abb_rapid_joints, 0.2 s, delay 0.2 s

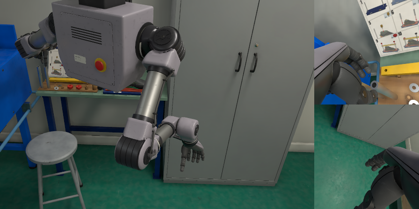R joints -50 6 130 0 -59 0, 143 -299 848, -28 -9 -96, 96 6 -29, 96, tips 15 -12 123, 26 105 124, 5 106 125, -16 106 122, -40 102 103. L joints 1 61 60 37 -48 47, 376 814 968, 0 0 -100, -50 -86 0, 35, tips 15 -22 124, 23 -72 125, 5 -72 125, -11 -40 66, -27 -38 60. Torso joints 565. Base. Camera -737 -622 1691, 75 41 -51, 50 -86 4
T_ROB_R: MoveAbsJ [-50.4,6.1,130.2,0.0,-59.5,0.0], vmax, fine, tool0;
T_ROB_R: g_MoveTo 96.0;
T_ROB_R: Set_thumb [15.0,-12.1,123.1];
T_ROB_R: Set_index [25.9,105.4,124.4];
T_ROB_R: Set_middle [5.0,106.3,125.3];
T_ROB_R: Set_ring [-16.1,106.2,121.7];
T_ROB_R: Set_little [-39.7,102.0,103.2];
T_ROB_L: MoveAbsJ [1.0,60.6,60.5,36.8,-47.9,46.5], vmax, fine, tool0;
T_ROB_L: g_MoveTo 35.2;
T_ROB_L: Set_thumb [15.0,-21.7,123.9];
T_ROB_L: Set_index [22.7,-72.1,125.5];
T_ROB_L: Set_middle [5.0,-71.7,125.1];
T_ROB_L: Set_ring [-11.3,-40.1,65.6];
T_ROB_L: Set_little [-27.1,-37.7,59.6];
Set_torso [564.8];
Set_base [0.0,0.0,0.0];

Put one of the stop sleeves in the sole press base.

T_ROB_R: MoveAbsJ [-50.4,6.0,130.2,0.0,-59.5,-0.1], vmax, fine, tool0;
T_ROB_R: Set_thumb [15.0,-12.0,123.1];
T_ROB_L: MoveAbsJ [5.2,56.6,55.4,33.7,-46.1,43.3], vmax, fine, tool0;
T_ROB_L: g_MoveTo 35.1;
T_ROB_L: Set_thumb [15.1,-21.5,123.9];
T_ROB_L: Set_index [22.6,-72.0,124.7];
T_ROB_L: Set_ring [-11.5,-39.9,65.4];
T_ROB_L: Set_little [-27.3,-37.6,59.7];
Set_base [0.0,0.1,0.0];
